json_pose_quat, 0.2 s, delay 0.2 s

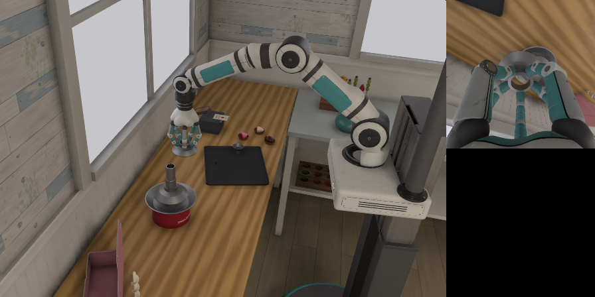R 706 -124 1078, 0 0 -100, 43 90 0, 40, tips 0 -28 145, 27 -9 147, 16 23 146, -17 22 146, -26 -9 146. Base. Camera 418 1352 2004, 8 -84 -53, -99 -12 5
{"arm": {"position": [0.706, -0.124, 1.078], "rotation": [0.001, -0.222, -0.975, -0.002], "gripper": 0.040, "thumb": [0.000, -0.028, 0.145], "index": [0.027, -0.009, 0.147], "middle": [0.016, 0.023, 0.146], "ring": [-0.017, 0.022, 0.146], "little": [-0.026, -0.009, 0.146]}, "base": [0.000, 0.000, 0.000]}

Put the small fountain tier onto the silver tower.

{"arm": {"position": [0.736, -0.040, 1.078], "rotation": [0.000, -0.161, -0.987, -0.004], "gripper": 0.025, "thumb": [0.000, -0.012, 0.137], "index": [0.001, 0.002, 0.132], "middle": [0.001, 0.002, 0.133], "ring": [-0.001, 0.001, 0.132], "little": [-0.001, 0.000, 0.132]}}
